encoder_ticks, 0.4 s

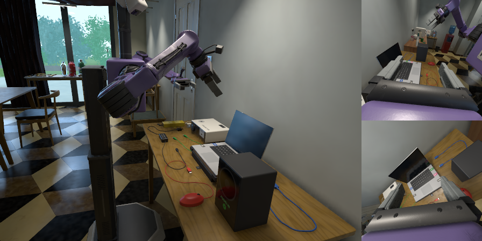R joints 110 108 106 139 63 98 30, 397 -374 454, 66 3 -75, -34 -88 -33, 94. L joints 134 68 30 125 35 -47 70, 415 93 378, 7 -99 -8, -100 -6 -3, 94. Torso joints 826. Base. Camera 17 -1151 585, 27 91 -31, 96 -27 3
3305,3279,3252,3631,2760,3168,2388,94,3569,2825,2393,3473,2451,1508,2844,94,826,0,0,2048

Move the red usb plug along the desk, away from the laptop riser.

3306,3282,3251,3631,2761,3166,2386,94,3567,2824,2394,3474,2452,1511,2842,94,826,0,0,2134
